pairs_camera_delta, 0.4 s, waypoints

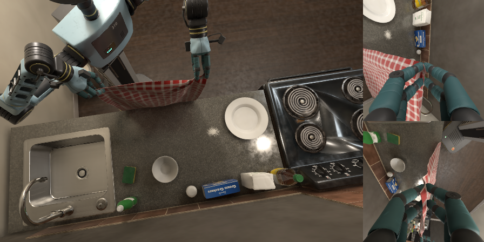R -309 -110 743, 35 26 90, -16 -93 33, 0, tips 18 -1 130, 19 10 132, -19 12 131, -19 -2 130. L 74 -171 744, 12 86 50, 10 49 -86, 0, tips 18 5 132, 19 -6 132, -19 -6 132, -19 7 133. Camera 2153, -1 -21 -98

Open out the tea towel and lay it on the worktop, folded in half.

R: position x=+0 y=+0 z=+0 thumb thumb_x=+1 thumb_y=+23 thumb_z=-14 index index_x=+0 index_y=-37 index_z=-26 middle middle_x=+0 middle_y=-34 middle_z=-21 ring ring_x=+0 ring_y=+30 ring_z=-23 | L: position x=+0 y=-1 z=+0 thumb thumb_x=+0 thumb_y=-26 thumb_z=-16 index index_x=+0 index_y=+37 index_z=-27 middle middle_x=+0 middle_y=+38 middle_z=-28 ring ring_x=+0 ring_y=-39 ring_z=-29
